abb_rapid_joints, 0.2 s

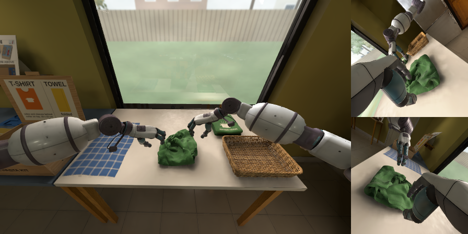R joints 95 50 -70 95 102 -56 -41, 752 -134 91, 4 13 -99, 25 96 14, 40, tips 21 28 153, 30 88 155, 6 88 154. L joints 97 60 -81 114 96 -33 -42, 678 111 97, 29 -23 -93, -15 95 -28, 50, tips 21 -23 153, 30 -93 154, 6 -93 155. Torso joints 413. Base. Head 0 35. Camera 232 0 582, 82 0 -57, 0 -100 0
T_ROB_R: MoveAbsJ [94.9,49.6,-70.1,95.3,102.0,-55.6,-40.9], vmax, fine, tool0;
T_ROB_R: g_MoveTo 39.6;
T_ROB_R: Set_thumb [21.2,27.9,152.8];
T_ROB_R: Set_index [29.9,87.8,155.0];
T_ROB_R: Set_middle [6.0,87.8,154.3];
T_ROB_L: MoveAbsJ [97.5,60.2,-80.9,114.2,96.3,-32.9,-41.9], vmax, fine, tool0;
T_ROB_L: g_MoveTo 49.8;
T_ROB_L: Set_thumb [21.4,-22.7,153.3];
T_ROB_L: Set_index [29.7,-92.8,154.4];
T_ROB_L: Set_middle [5.8,-93.0,154.9];
Set_torso [412.8];
Set_base [0.0,0.0,0.0];
Set_head [0.0,34.9];

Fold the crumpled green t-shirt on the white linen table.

T_ROB_R: MoveAbsJ [94.4,50.3,-70.0,97.2,101.6,-55.1,-39.9], vmax, fine, tool0;
T_ROB_R: Set_thumb [21.4,28.1,152.6];
T_ROB_R: Set_index [29.9,87.0,154.4];
T_ROB_R: Set_middle [6.0,87.4,154.6];
T_ROB_L: MoveAbsJ [100.3,54.2,-80.7,108.4,94.9,-37.8,-36.8], vmax, fine, tool0;
T_ROB_L: g_MoveTo 50.3;
T_ROB_L: Set_thumb [21.5,-22.3,153.3];
T_ROB_L: Set_index [29.7,-93.6,154.4];
T_ROB_L: Set_middle [5.9,-93.1,154.9];
Set_base [0.1,-0.1,0.0];
